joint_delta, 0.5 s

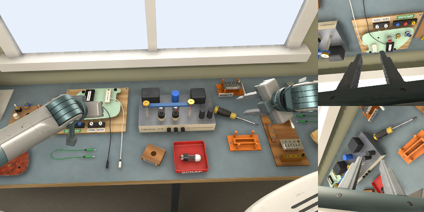R joints 109 44 -116 131 -124 52 157, 590 -119 244, 51 33 -79, -65 -45 -61, 44. L joints 81 79 -81 130 -122 68 -120, 580 414 242, 61 -1 -79, -5 100 -4, 43. Torso joints 793. Base. Camera 39 163 957, 61 2 -79, 0 -100 -3

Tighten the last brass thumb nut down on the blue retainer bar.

done
